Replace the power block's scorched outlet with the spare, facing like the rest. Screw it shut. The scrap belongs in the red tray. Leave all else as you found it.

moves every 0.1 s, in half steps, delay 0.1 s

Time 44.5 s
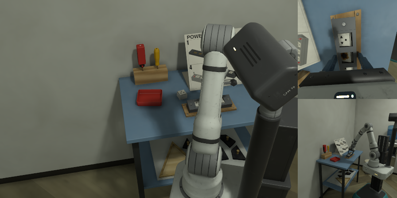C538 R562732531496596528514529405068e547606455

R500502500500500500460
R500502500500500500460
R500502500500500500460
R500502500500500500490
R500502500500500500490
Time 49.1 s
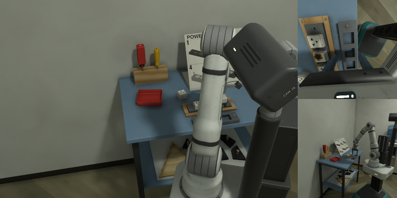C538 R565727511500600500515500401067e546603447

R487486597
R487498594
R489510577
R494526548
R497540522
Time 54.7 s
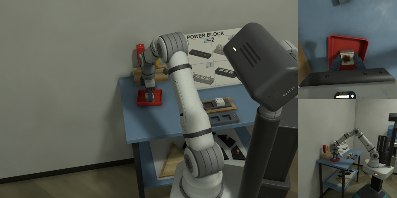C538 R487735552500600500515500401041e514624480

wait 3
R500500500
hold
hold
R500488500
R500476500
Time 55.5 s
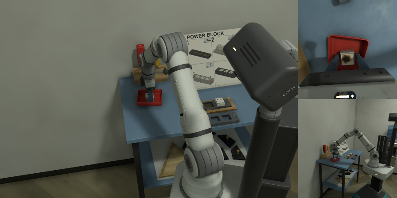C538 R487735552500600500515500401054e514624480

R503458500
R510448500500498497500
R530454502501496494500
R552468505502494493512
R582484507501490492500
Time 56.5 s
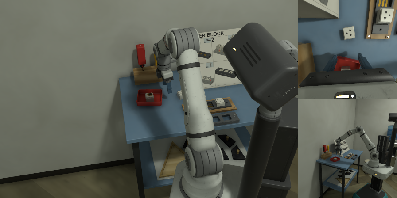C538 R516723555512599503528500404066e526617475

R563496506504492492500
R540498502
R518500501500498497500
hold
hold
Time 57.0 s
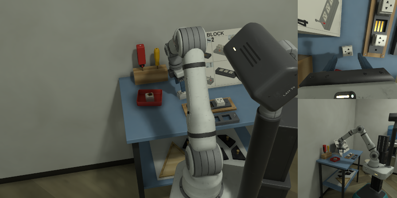C538 R528723556516599506532500405066e529616474

hold
hold
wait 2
R503512500500500500490
R507526502
R510544503
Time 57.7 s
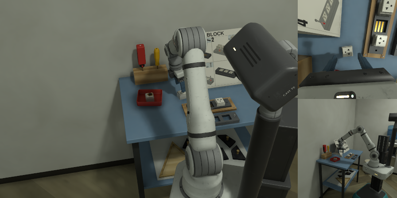C538 R529725556516599506532500405061e529617475

R511554504
R508548504
R507534502
R503516500
R502506499500498500460
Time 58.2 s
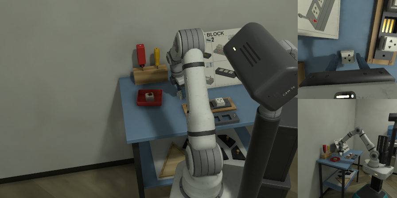C538 R530735557516599506532500405056e530621480

R500502500500498500460
R500502500500500500460
R501502502500500500460
R501500502500500500460
R500500500500500500490
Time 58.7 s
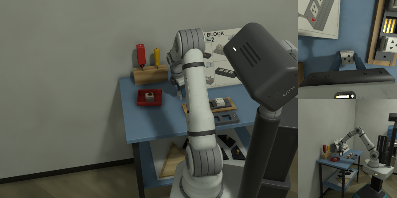C538 R530736557516599506533500406041e530621480

R500500500500500500490
R500500500500500500490
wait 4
R500488500
R502474499500498500500
R505460496500488500500
R509458493500476500500
R515464491500460500500
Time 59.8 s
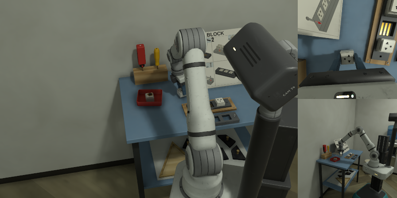C538 R531729556516599507541500409041e531618476

R520474487500448500500
R522482486500442500500
R521486484500440500500
R521490484500440500500
R521492484500440500500
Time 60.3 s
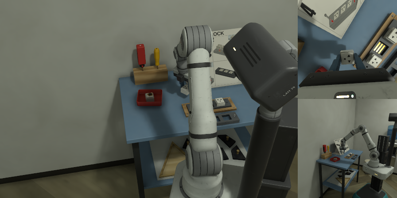C538 R536724553510598514579500439041e534612469

R522494486499440498500
R522494486499440498500
R521496484500440500500
R522496483500440500500
R522494483500440500500
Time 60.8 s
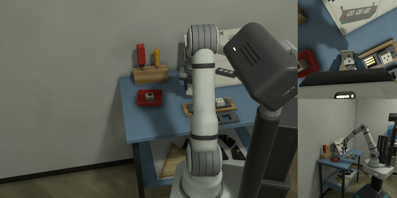C538 R542723549502598517599500486041e538610464

R519494482500440500500
R519494482500440500500
R521494484500438500500
R522496483499438498500
R521496481499440498500
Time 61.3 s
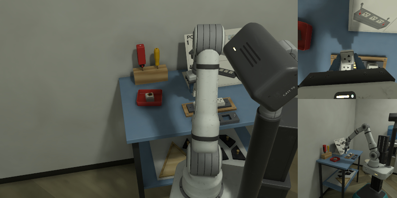C538 R547722545493598516592500539041e542608461

R521494481500440500500
R521494481500440500500
R521494481500438500500
R521494481500438500500
R522496480500440500500
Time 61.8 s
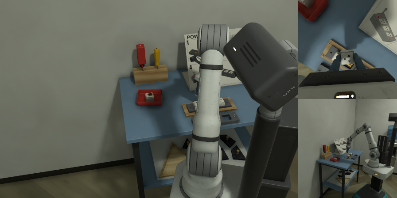C538 R552720540486598511560500580041e545608459

R524496482500440500500
R524498482499440498500
R524498482499440498500
R522504480500440500500
R521508481500442500500
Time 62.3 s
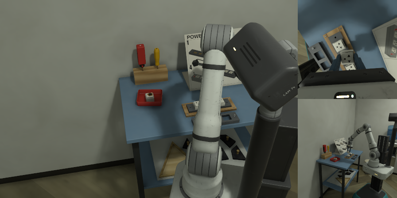C538 R558720535483599502512500599041e548609460

R518518484500452500500
R514524489500464500500
R507530492500480500500
R503530498
R500520500
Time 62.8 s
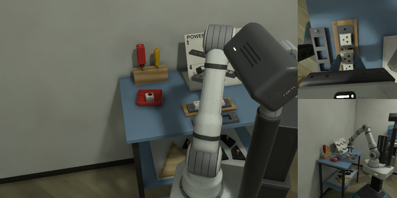C538 R561726532483598497485500599041e551611463

hold
hold
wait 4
R499506498
R498514497500498500500
R496524498
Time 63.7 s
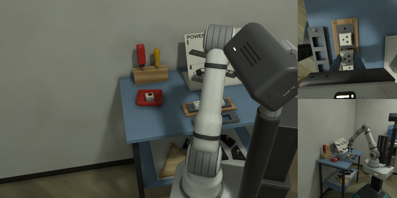C538 R561728532483598498485500599041e551611464

R497526500
R500524500
R500520500
R500512500
hold
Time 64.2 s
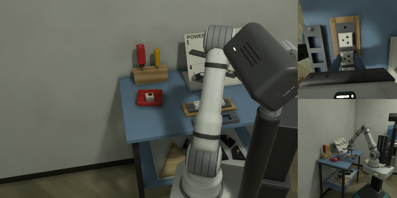C538 R561734532483598497484500599041e552613467

hold
R500504500500500500511
hold
hold
hold
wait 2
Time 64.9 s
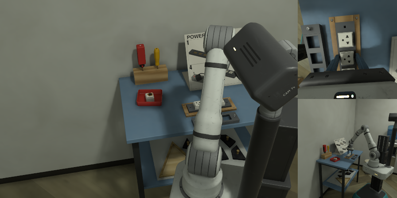C538 R561734532483598497484500599052e552613468

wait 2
R500488500
R500476500
R500460497
R501452492499500498526
R504456476501500494500
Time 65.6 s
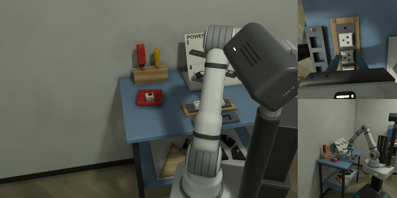C538 R561729532483598497484500599052e550611463

R508472455501500492500
R513490429503500488500
R517502411502500483500
R516508409502500483500
R514508421501502484500
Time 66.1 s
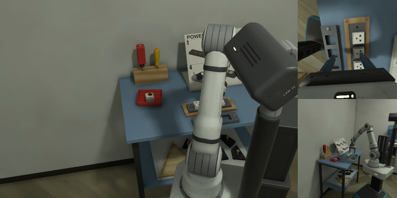C538 R564724516493600499484500599078e547604448

R511504446501500489500
R506502465499500493500
R502502483
hold
R500500500500500500500
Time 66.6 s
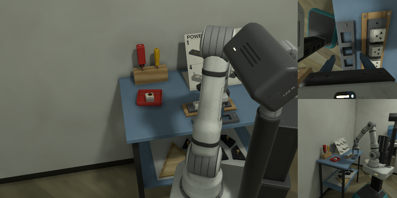C538 R565725506500600500485500599078e545602442

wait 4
R500512500500500500492
R498528501
R497548502
R497558502
R498552501
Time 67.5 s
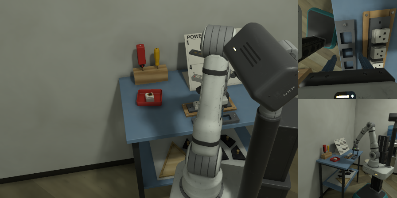C538 R565732506500600500485500599070e547604449

R500536500
R500518500
R500508500500500500460
R500502500500500500460
R500502500502500499460
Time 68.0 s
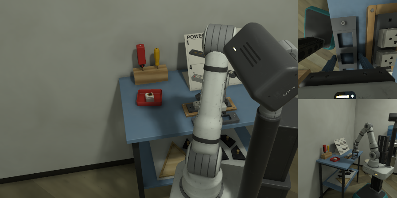C538 R565739506500600499485500599064e548606453

R500502500502500499460
R500502500500500500490
R500502500500500500490
R500502500500500500490
hold
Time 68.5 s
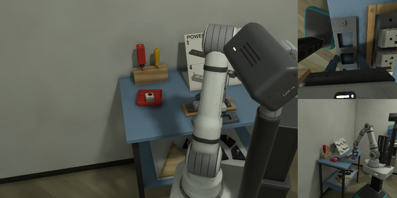C538 R565739506500600500485500599057e548606453

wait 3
R498486501
R498470501
R500444503
R499428508
R496434531
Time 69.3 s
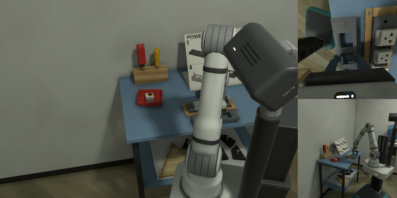C538 R565731507500600500485500599057e546603446

R491454557
R488478588
R484492603
R485508595
R488520573
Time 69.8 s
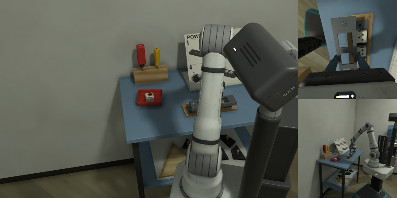C538 R562723525500600499485501599057e546607456

R492526539
R497528515
R500518500
R502508499
hold
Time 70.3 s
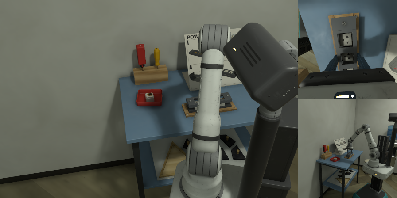C538 R561729532500600500485500599057e546610463

hold
hold
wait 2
R500504500
R502510499
R502518499
